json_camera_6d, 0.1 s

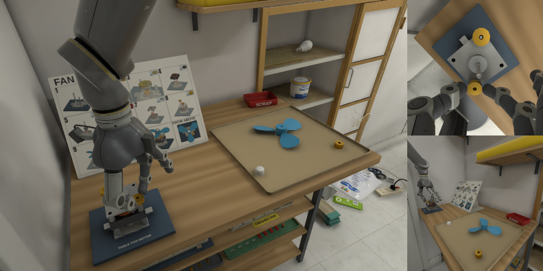R -140 121 514, 6 84 54, 29 -53 79, 24, tips 0 -25 175, 30 98 175, 0 22 178, -30 98 175. Base. Camera 488, -5 -84 -55
{"arm": {"position": [-0.140, 0.121, 0.514], "rotation": [-0.955, -0.113, 0.275, 0.292, -0.535, 0.793], "gripper": 0.024, "thumb": [0.000, -0.025, 0.175], "index": [0.030, 0.098, 0.175], "middle": [0.000, 0.022, 0.178], "ring": [-0.030, 0.098, 0.175]}, "base": [0.000, 0.000, 0.000]}

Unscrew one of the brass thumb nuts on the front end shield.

{"arm": {"position": [-0.140, 0.122, 0.514], "rotation": [-0.725, -0.345, 0.596, 0.687, -0.432, 0.585], "gripper": 0.025, "thumb": [0.000, -0.025, 0.175], "index": [0.030, 0.099, 0.175], "middle": [0.000, 0.022, 0.178], "ring": [-0.030, 0.098, 0.176]}, "base": [0.000, 0.000, 0.000]}
